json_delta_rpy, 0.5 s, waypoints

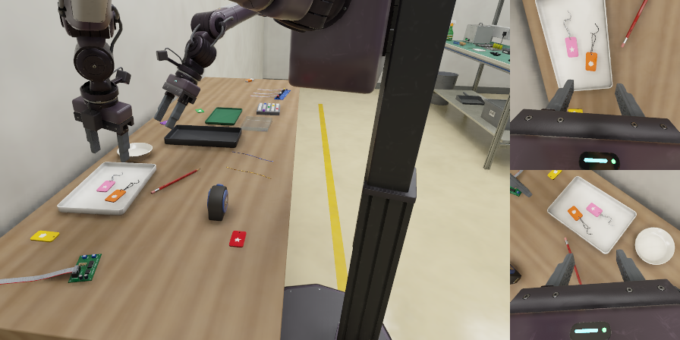R 481 78 154, 30 51 -80, 86 -50 0, 66. L 483 279 143, 16 -10 -98, -98 -9 -15, 66. Base. Camera -82 790 456, 34 -82 -46, -92 -39 1

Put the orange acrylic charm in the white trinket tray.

{"done": true}
